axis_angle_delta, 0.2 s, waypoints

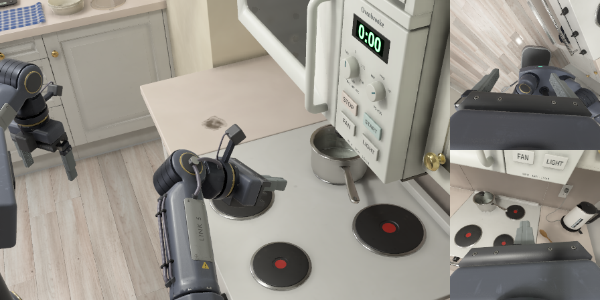R 399 -295 433, 70 -50 -51, -50 -85 15, 0. L 318 201 388, 0 0 -100, 0 -100 0, 110. Camera -319 -577 1141, 68 37 -63, 43 -90 -7

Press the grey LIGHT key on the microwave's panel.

right position: -0.1 -1.5 2.1; rotation: -0.34 -0.86 -0.38 9.3
left position: 0.0 0.0 0.0
